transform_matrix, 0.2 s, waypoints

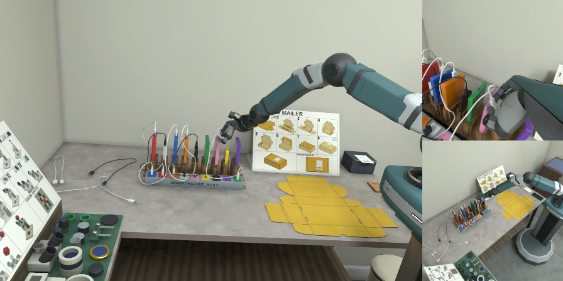R 527 -609 172, 49 -1 -87, 6 -100 5, 1, tips 19 36 107, 18 59 108, 7 45 63. Base. Camera 695 742 707, -9 -93 -37, -99 6 10
matrix: 0.870 0.060 0.488 0.527 0.075 -0.997 -0.011 -0.609 0.486 0.046 -0.873 0.172; gripper: 0.001; thumb: 0.019 0.036 0.107; index: 0.018 0.059 0.108; middle: 0.007 0.045 0.063
base: 0.000 0.000 0.000

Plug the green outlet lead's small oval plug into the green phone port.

matrix: 0.870 0.068 0.488 0.539 0.082 -0.997 -0.007 -0.610 0.486 0.046 -0.873 0.171; gripper: 0.000; thumb: 0.019 0.039 0.105; index: 0.018 0.055 0.107; middle: 0.007 0.044 0.066
